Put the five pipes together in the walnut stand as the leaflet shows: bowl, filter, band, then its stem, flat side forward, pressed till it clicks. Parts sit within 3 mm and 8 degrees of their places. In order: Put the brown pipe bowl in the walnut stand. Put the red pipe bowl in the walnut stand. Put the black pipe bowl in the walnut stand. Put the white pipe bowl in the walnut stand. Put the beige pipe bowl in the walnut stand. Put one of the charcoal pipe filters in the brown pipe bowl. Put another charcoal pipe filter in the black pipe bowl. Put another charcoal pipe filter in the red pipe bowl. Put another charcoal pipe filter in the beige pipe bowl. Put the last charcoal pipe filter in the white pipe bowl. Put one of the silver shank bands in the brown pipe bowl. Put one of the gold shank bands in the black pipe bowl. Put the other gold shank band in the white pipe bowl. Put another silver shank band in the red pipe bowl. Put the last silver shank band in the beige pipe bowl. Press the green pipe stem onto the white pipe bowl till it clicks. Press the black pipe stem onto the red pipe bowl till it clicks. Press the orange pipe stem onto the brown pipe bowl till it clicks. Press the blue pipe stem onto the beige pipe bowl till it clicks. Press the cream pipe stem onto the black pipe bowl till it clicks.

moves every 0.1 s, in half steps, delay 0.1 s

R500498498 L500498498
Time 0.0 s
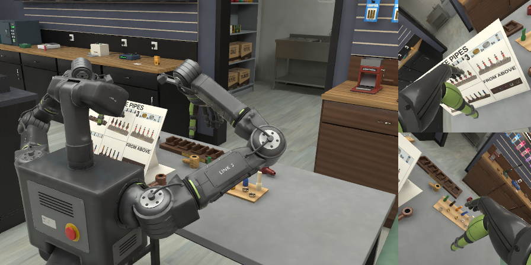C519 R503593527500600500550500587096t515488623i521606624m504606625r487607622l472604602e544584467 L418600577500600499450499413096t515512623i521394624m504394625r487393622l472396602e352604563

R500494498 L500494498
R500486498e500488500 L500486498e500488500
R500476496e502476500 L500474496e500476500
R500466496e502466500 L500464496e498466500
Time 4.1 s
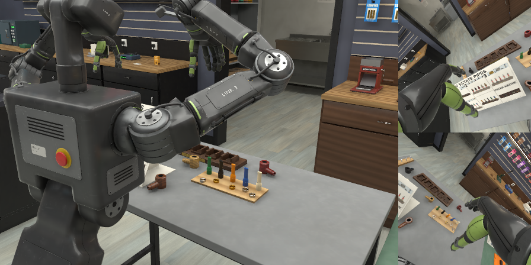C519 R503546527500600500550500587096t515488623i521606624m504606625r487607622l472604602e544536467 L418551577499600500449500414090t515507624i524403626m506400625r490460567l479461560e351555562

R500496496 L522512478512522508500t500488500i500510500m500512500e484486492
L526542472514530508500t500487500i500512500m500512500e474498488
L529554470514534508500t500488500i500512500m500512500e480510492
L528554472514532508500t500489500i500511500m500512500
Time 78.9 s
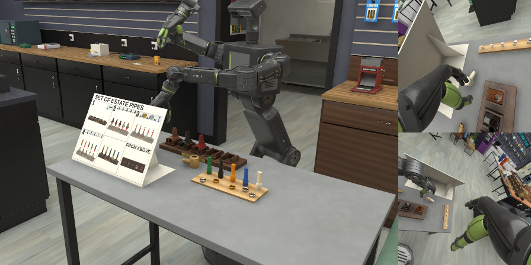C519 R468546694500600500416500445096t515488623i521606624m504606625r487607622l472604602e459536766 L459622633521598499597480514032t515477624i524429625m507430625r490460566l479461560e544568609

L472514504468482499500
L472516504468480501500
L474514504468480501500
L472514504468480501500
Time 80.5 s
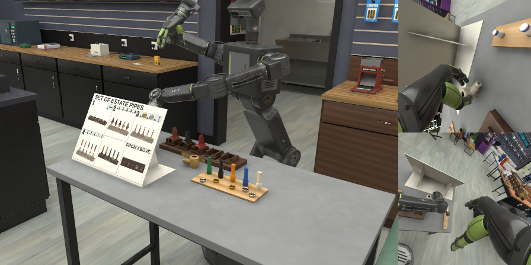C519 R468546694500600500416500445096t515488623i521606624m504606625r487607622l472604602e459536766 L443645632530584454584499554032t515477624i524429625m507430625r490460566l479461560e521584644

hold
L504498498
L506498496
L506498496
hold
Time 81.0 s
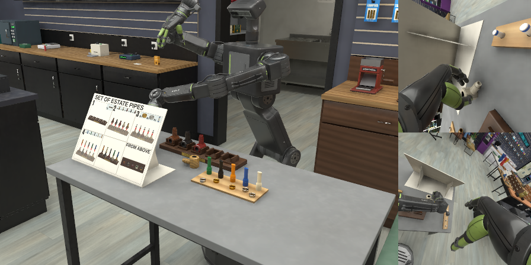C519 R468546695500600500416500445096t515488623i521606624m504606625r487607622l472604602e459536766 L443645632530584454584499554032t515477624i524429625m507430625r490460566l479461560e521584644

hold
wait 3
L502502502
L502506504500500502500
L502514504e500520514
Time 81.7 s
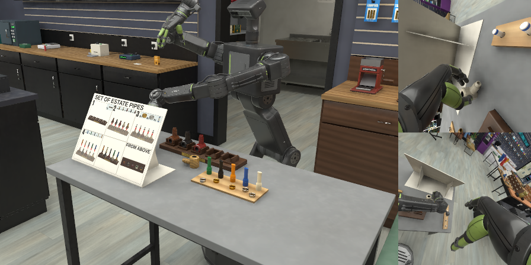C519 R468546695500600500416500445096t515488623i521606624m504606625r487607622l472604602e459536766 L443646633530584454584500554032t515477624i524429625m507430625r490460566l479461560e521585644

L502520500e502526516
L504524498
L504522498
L504514500t500494499i500503499m499503499r500500499l500500499
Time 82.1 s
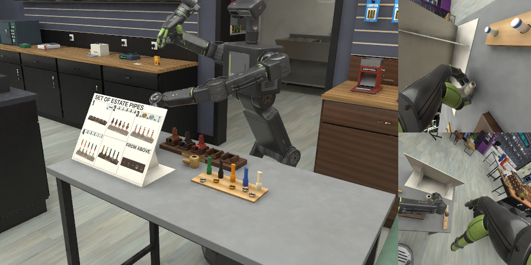C519 R468546695500600500416500445096t515488623i521606624m504606625r487607622l472604602e459536766 L443651632530584454584500554032t515477624i524429625m507430625r490460566l479461560e521588646

L504506500t500497500i500503500m500503500r499500500l501500500
Lt500491499i499505500m500504499r500500499l500500499
Lt500501501i500501501m500501501r500500501l500500501
Lt500494499i500503499m500503499r500500499l500500499
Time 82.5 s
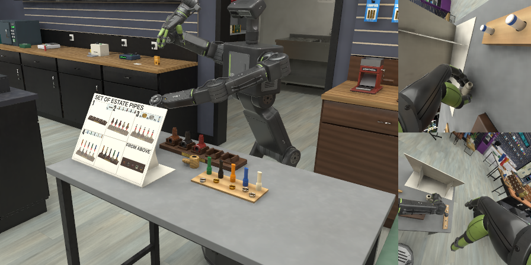C519 R468546695500600500416500445096t515488623i521606624m504606625r487607622l472604602e459536766 L443652633530584454584500554023t515471623i523433625m507433625r490460565l479461559e521589647

Lt500499501i500504500m500503501r500500501l500500501
Li500505500m500504500
Lt500501501m500504501
Lt500503500i500505500m500498500
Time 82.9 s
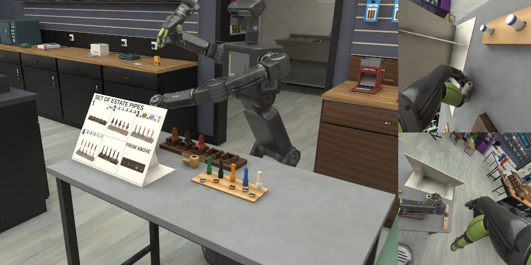C519 R468546695500600500416500445096t515488623i521606624m504606625r487607622l472604602e459536766 L443652633529584454584500554019t515470624i524437625m506436625r490460566l478461560e521589647

Lt500493498i500502499m500502499r500500499l501500499
L504498500t502482495i499506498m499507497r500500497l501500497
Lt503473491i498509496m499512495
Lt502481494i498508497m499509497r500500497
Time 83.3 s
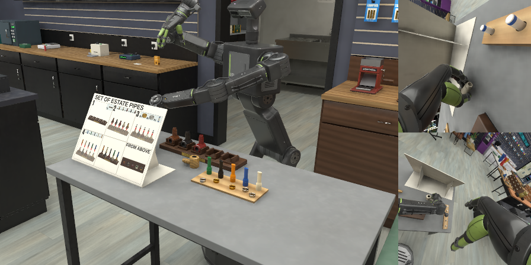C519 R468546695500600500416500445096t515488623i521606624m504606625r487607622l472604602e459536766 L443652633530584454584500554016t515468624i524438625m506437625r490460565l479461558e521589647

L504492500i499510497m500510496r500500497l501500497
L506468498
L510444488504502500500r500500497
L529436468516504496500i498509497r500500497l500500498
